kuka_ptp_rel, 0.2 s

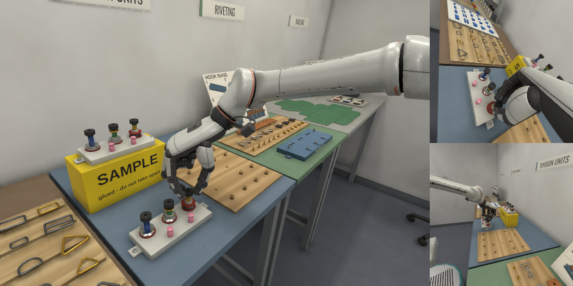R joints 19 8 99 18 60 -80, 634 -74 71, 0 1 -100, 88 47 0, 19, tips 21 43 177, 34 83 179, 9 84 178, -14 57 94, -31 55 84. Torso joints 334. Camera 369 363 441, 37 -83 -42, -90 -43 5

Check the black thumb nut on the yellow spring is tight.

PTP_REL {A1 0.01, A2 0.03, A3 0.03, A4 0.04, A5 -0.05, A6 -0.04}
GRIP(0.6)
SET_thumb({thumb_x 2.0, thumb_y 22.0, thumb_z -8.0})
SET_index({index_x -1.9, index_y -10.6, index_z -3.8})
SET_middle({middle_x -1.0, middle_y -10.2, middle_z -4.7})
SET_ring({ring_x 0.1, ring_y -0.6, ring_z -3.8})
SET_little({little_x 0.4, little_y 0.9, little_z -3.4})
